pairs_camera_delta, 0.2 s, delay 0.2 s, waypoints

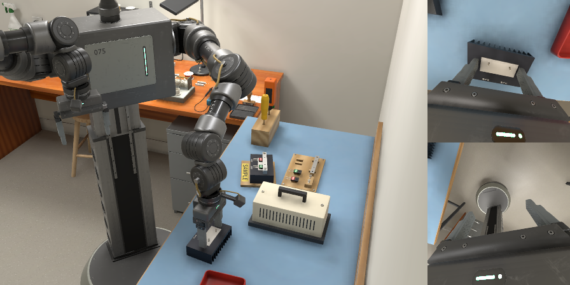R -356 -22 1253, 2 85 52, -91 23 -35, 110. L -9 258 1283, 2 85 53, -46 48 -75, 83. Base. Camera 941, -1 -85 -52

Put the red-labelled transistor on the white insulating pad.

R: position x=+0 y=+0 z=+0 | L: position x=+0 y=-13 z=-9 rotation rx=-0.3 ry=-0.6 rz=+0.1 | base forward=+0 left=+0 turn_left=+0.0
